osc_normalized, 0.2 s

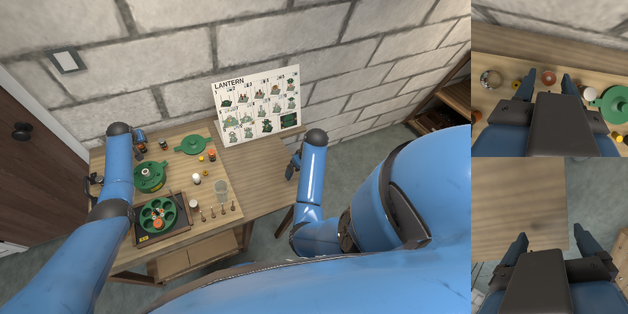R 405 -432 52, 0 0 -100, 0 -100 0, 94. L 784 169 92, 53 -1 -85, -2 -100 0, 53. Base. Camera 97 -26 815, 52 -20 -83, -36 -93 0

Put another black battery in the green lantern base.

[0.000, 0.000, 0.000, 0.000, 0.000, 0.000, -1.00, 0.000, 0.001, -0.065, 0.000, 0.000, 0.000, -0.13, 0.000, 0.000, 0.000]
